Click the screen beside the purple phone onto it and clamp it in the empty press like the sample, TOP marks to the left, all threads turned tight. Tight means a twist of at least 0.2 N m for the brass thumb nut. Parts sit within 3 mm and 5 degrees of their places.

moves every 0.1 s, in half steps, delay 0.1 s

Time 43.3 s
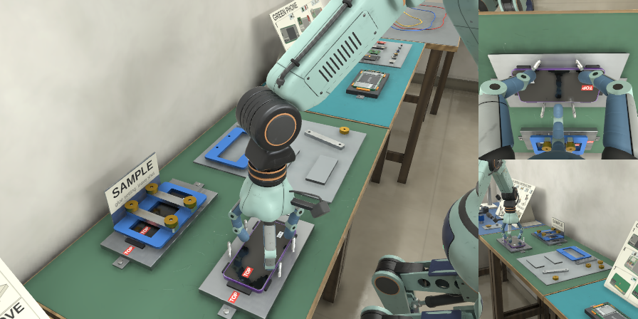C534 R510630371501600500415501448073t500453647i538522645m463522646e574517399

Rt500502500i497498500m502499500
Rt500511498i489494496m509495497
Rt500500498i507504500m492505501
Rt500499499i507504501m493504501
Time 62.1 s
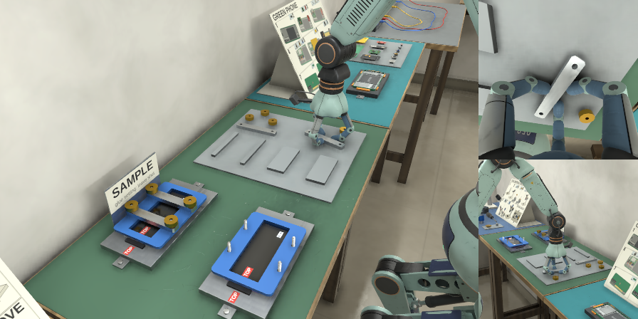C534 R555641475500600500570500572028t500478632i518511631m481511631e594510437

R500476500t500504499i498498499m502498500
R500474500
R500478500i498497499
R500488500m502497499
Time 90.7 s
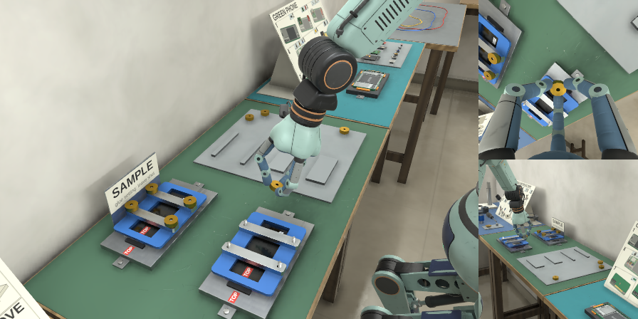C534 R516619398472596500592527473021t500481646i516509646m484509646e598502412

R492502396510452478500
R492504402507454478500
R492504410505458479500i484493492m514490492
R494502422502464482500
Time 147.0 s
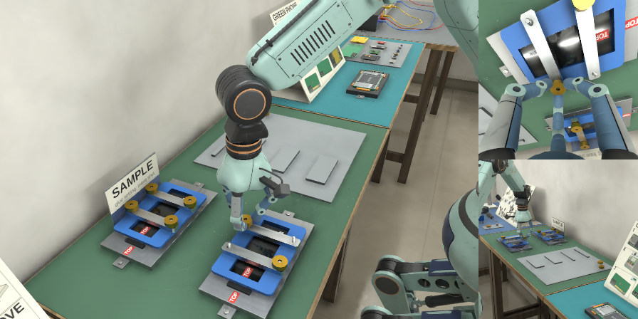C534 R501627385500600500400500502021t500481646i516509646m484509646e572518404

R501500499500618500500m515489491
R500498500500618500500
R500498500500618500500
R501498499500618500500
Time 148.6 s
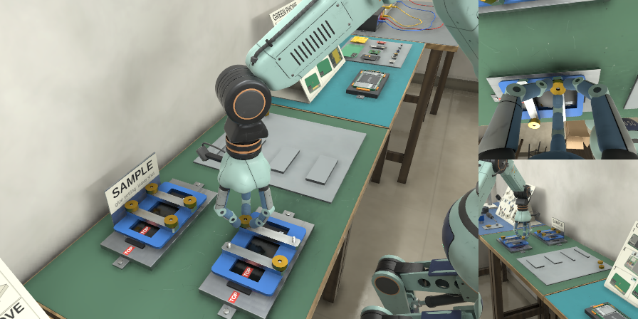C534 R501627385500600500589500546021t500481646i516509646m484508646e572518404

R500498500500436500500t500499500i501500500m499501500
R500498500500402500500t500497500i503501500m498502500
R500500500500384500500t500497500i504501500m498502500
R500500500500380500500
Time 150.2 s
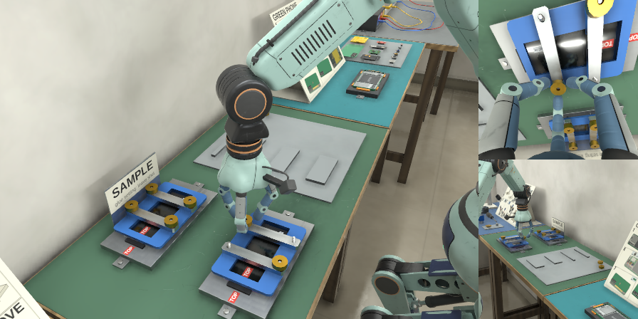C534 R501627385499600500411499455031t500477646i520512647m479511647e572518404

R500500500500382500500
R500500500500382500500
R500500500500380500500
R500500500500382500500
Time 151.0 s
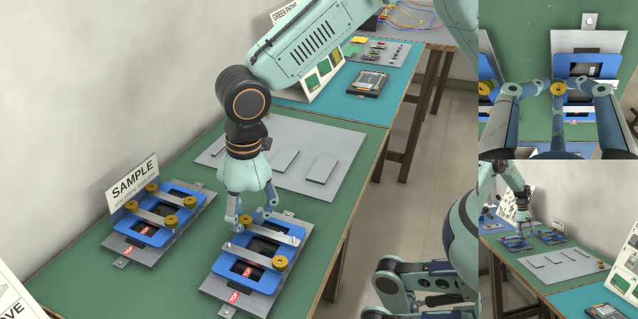C534 R501627385500600500571500429031t500477646i520512647m479511647e572518404

R500500500500382500500
R500500500500390500500
R500500500500432500500
R500500500500474500500
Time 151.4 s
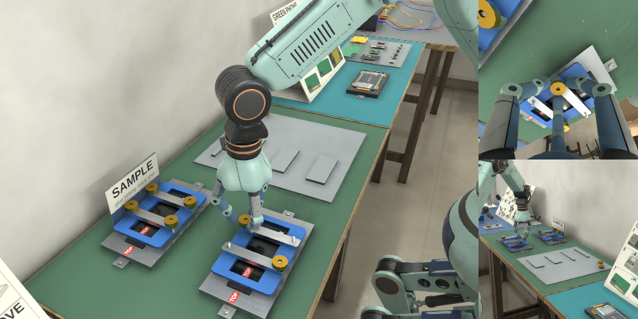C534 R501627385500600500600500503031t500477646i520512647m479511647e572518404

hold
hold
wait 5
R500502500t500504500i496497500m505498499
R500502500500502500500
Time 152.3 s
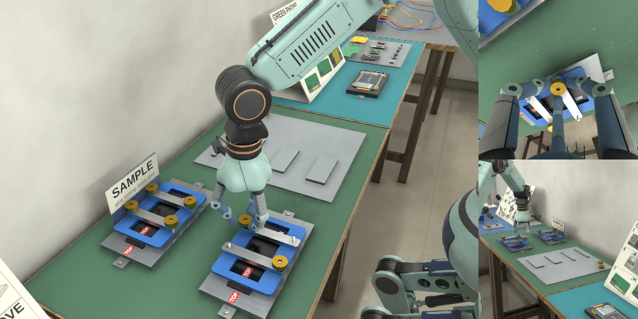C534 R501627385500600500600500508031t500477646i520512647m479511647e572518404

R500502500t500504500i496498500m505498500
R500500500500504500500m504498500
R500500500500512500500t500502499i495498498m504498498
R500502500500524500500t500507497i489494495m509494495
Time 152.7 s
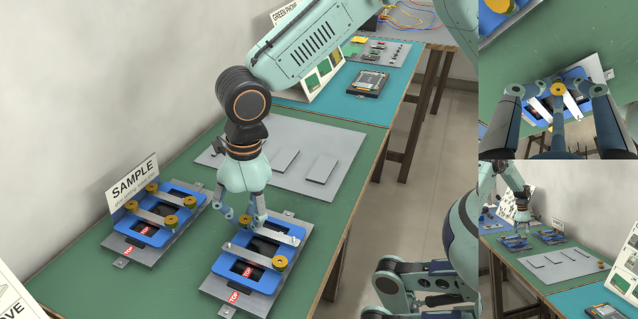C534 R501628385500600500600500505024t500480647i518510647m483510647e572518404

R500502500500560500500t500512494i484491491m515491491
R500500500500598500500i484491491
R500500500500616500500m514491492
R500500500500618500500t500511495
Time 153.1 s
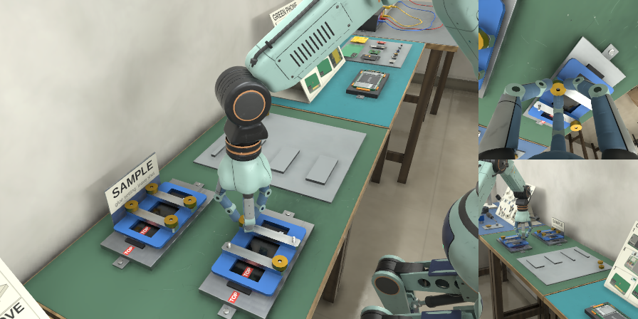C534 R501628385500600500588500453021t500481646i516509646m484509646e572519404

R500498500500618500500
R500498500500618500500
R500500500500618500500
R500498500500618500500
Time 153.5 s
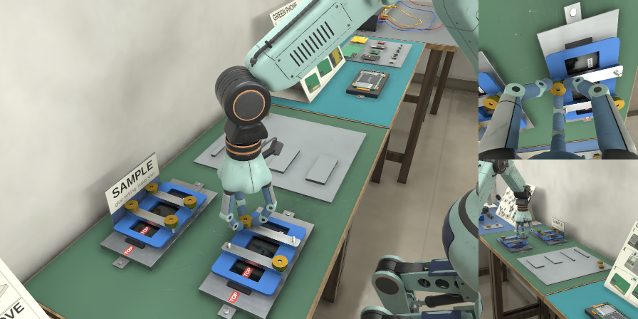C534 R501628385500600500519500402021t500481646i516509646m484509646e572519404

R500498500500618500500
R500500500500620500500
R500498500501618499500
R501498501501618499500
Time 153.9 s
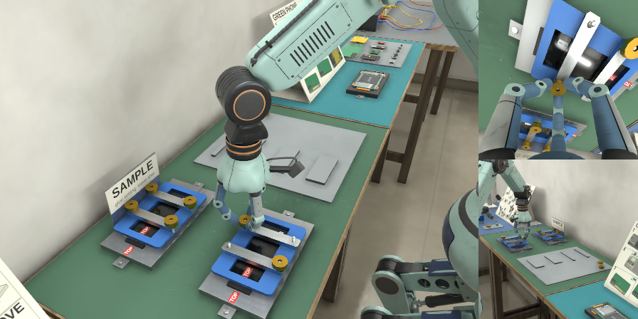C534 R501628385500600500427500431021t500481646i516509646m484509646e572519404

R501500501501618501500
R500498500501618501500
R500498500500618500500
R500498500500618500500
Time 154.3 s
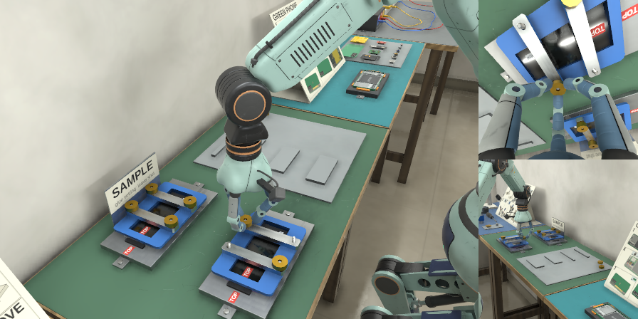C534 R501628385500600500401500512021t500481646i516509646m484509646e572519404

R500498500500618500500
R500498500500620500500
R500498500501618501500
R501498499501618501500
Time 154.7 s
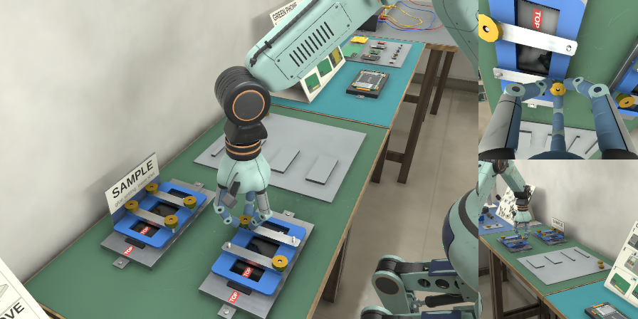C534 R501628385500600500438500578021t500481646i516509646m484509646e572519404

R501498499500620500500
R500498500500620500500
R500498500500616500500
R500498500501618501500
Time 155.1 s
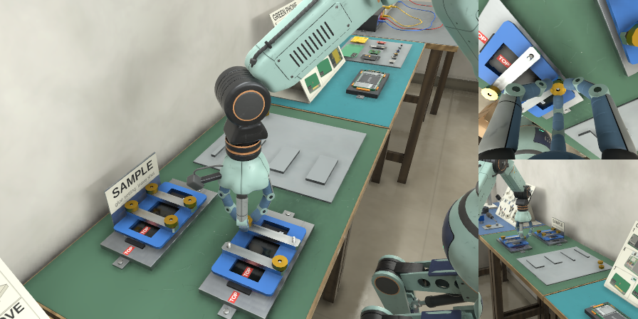C534 R501628385500600500522500598021t500481646i516509646m484509646e572519404

R500498500501618501500
R500498500500612500500
R500498500500570500500
R500498500500524500500
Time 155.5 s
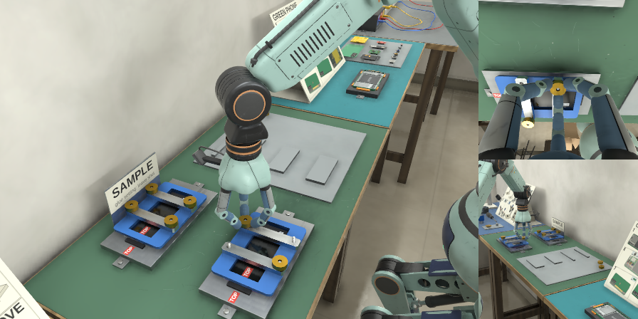C534 R501628385500600500588500548021t500481646i516509646m484509646e572519404

R500498500500504500500
hold
Rt500508496i489494494m511493494
Rt500503499i496498498m504497498
R500496500t500499500i501500500m499501500
Rt500497500i503501500m497502500
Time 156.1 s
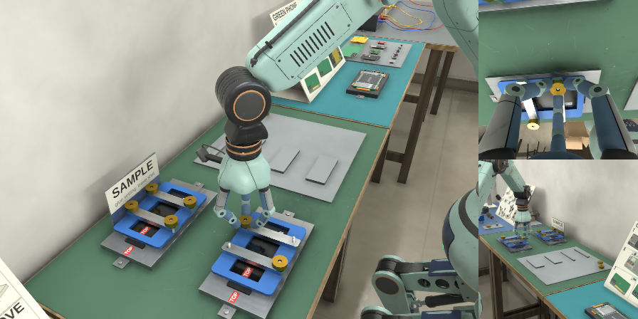C534 R501628385500600500588500547023t500480646i517509646m483509646e572518404

R500492500t500497500i503502500m497502500
R500480503
R501470510500496503500t500498500i502502500m498501500
R502474538502482511500i502501500
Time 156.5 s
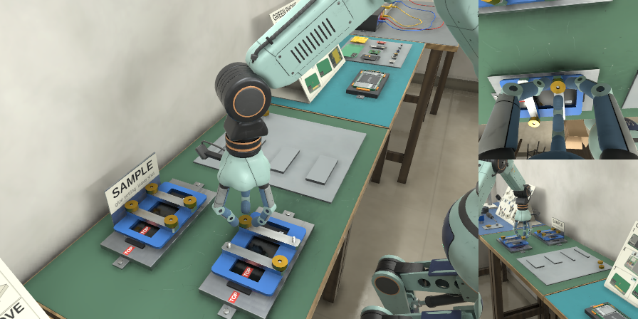C534 R501626386500600500588500547029t500477646i519511646m481511646e573518405

R507484570505468520500t500498500m499501500
R507488594509458524500m499501500
R508488604510454526500
R507490609513452526500
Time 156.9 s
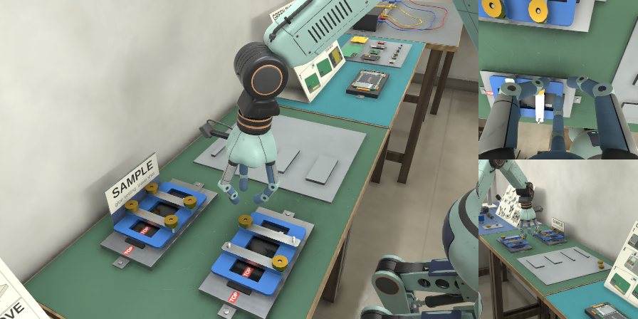C534 R501621399487599502576509565033t500475646i521512646m479512646e581511410

R507492612517452525500
R506494608520452517500
R505496609522452510500
R505500609524452503500
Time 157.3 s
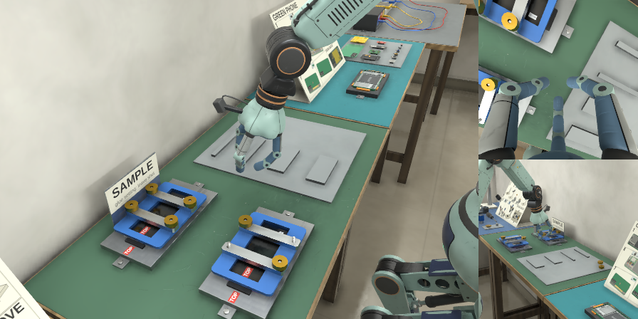C534 R502619423469595505546511588033t500475646i521512646m479513646e590506417

R506502611524454497500
R503502611526454493500
R503502611526454493500
R505504609524452491500
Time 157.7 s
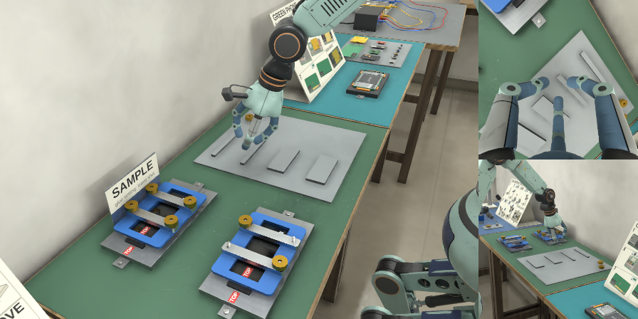C534 R503619450467594511508492599033t500475646i521512646m479513646e589508425

R505504609522452488500
R502508609516450482500
R502516609511450476500
R502520609504448472500
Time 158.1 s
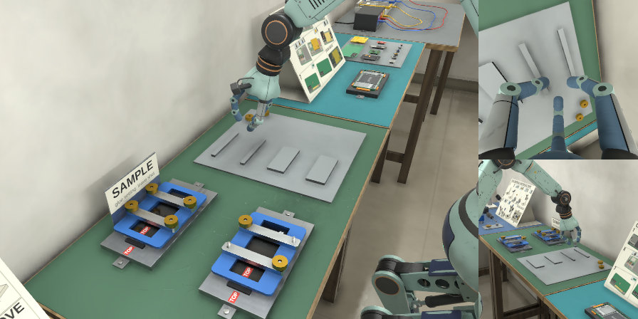C534 R504620472471595512476480595033t500475646i521512646m479513646e586512432

R500522608500448470500
R499522598497450473500
R500520586496456474500
R499516571495464480500
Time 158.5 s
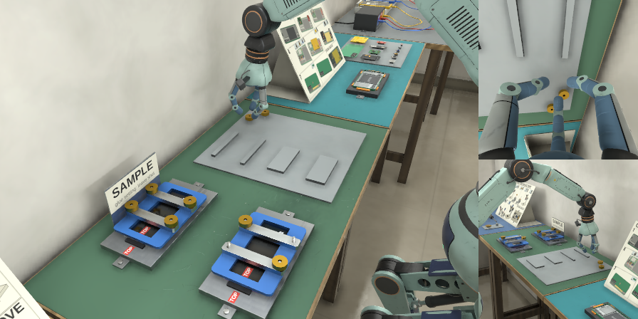C534 R504625494488599505438489578033t500475646i521512646m479513646e576526446

R499516555495472486500
R501518531498484491500
R501518513500494497500
R500510503
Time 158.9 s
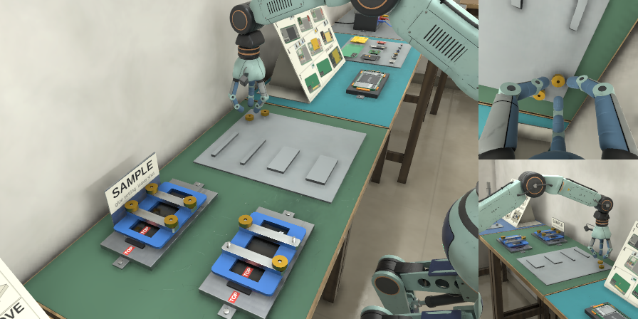C534 R505629506500600500422500563033t500475646i521512646m479513646e570540455

hold
R499500499500500500500
R499500499
hold
